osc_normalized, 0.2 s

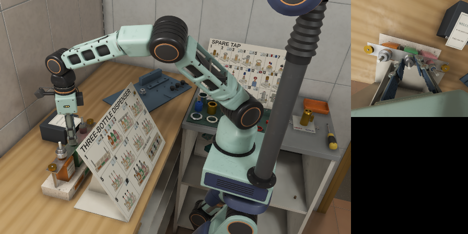R 566 174 1010, 0 0 -100, 57 -82 0, 35. Base. Camera -11 902 1722, 23 -79 -57, -95 -32 7

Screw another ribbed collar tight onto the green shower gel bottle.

[0.000, 0.000, 0.000, 0.000, 0.000, 0.000, 0.34, 0.000, 0.000, 0.000]
